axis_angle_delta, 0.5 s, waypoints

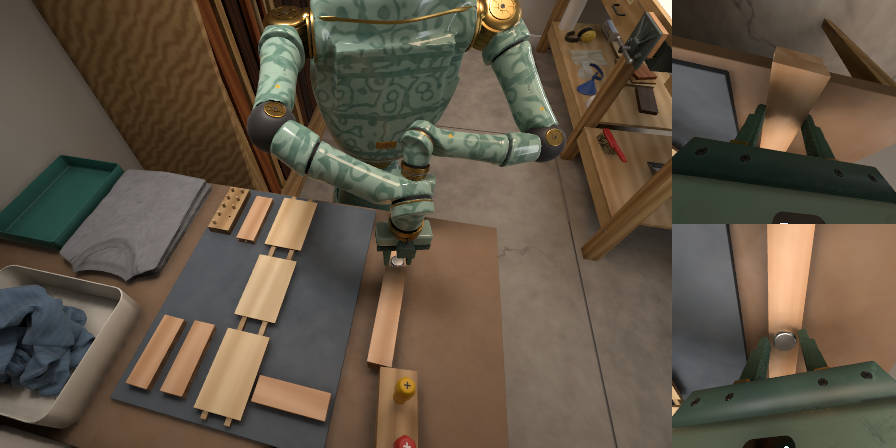R 514 -32 876, 0 -1 -100, 5 100 -1, 40. L 364 21 841, 34 -12 -93, 32 95 0, 50. Base. Camera 913 -185 1569, -60 2 -80, 8 100 -3

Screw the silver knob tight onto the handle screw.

right position: 0.0 0.1 0.0; rotation: 0.00 0.00 1.00 63.8
left position: 0.0 0.0 0.0; rotation: 0.74 0.63 0.25 0.6; gripper: 4.0
base: 0.0 0.0 0.1
